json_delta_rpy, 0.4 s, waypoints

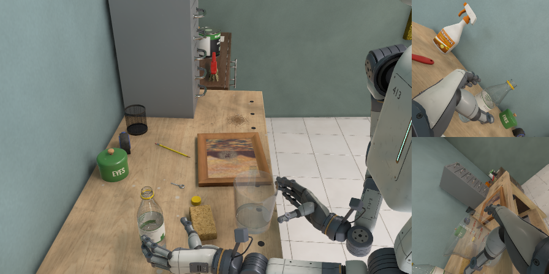R 291 -100 101, 100 -9 2, -9 -100 0, 96, tips 15 -29 113, 21 123 113, 4 123 115, -13 124 110, -29 119 91. L 570 51 126, 61 -79 -1, -79 -61 0, 88, tips 15 5 124, 21 -98 125, 4 -98 125, -12 -99 122, -28 -98 106. Camera 442 612 755, 5 -84 -54, -100 -5 -1

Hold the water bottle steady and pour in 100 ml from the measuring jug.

{"right": {"position": {"x": 5.1, "y": 5.5, "z": -2.8}, "rotation": {"roll": -0.1, "pitch": 1.0, "yaw": -2.5}, "thumb": {"thumb_x": -0.1, "thumb_y": -0.1, "thumb_z": 0.7}, "index": {"index_x": 0.0, "index_y": 0.1, "index_z": -0.1}, "middle": {"middle_x": 0.0, "middle_y": 0.1, "middle_z": 0.0}, "ring": {"ring_x": 0.0, "ring_y": 0.0, "ring_z": 0.1}, "little": {"little_x": -0.6, "little_y": 1.2, "little_z": -1.6}}, "left": {"position": {"x": 1.0, "y": -1.8, "z": -8.8}, "rotation": {"roll": -0.2, "pitch": 0.1, "yaw": 0.1}, "grip": 0.92, "thumb": {"thumb_x": 0.2, "thumb_y": 0.6, "thumb_z": -0.1}, "middle": {"middle_x": 0.0, "middle_y": 0.4, "middle_z": 0.0}, "ring": {"ring_x": 0.0, "ring_y": 0.2, "ring_z": 0.0}, "little": {"little_x": -0.3, "little_y": -1.4, "little_z": -0.3}}}
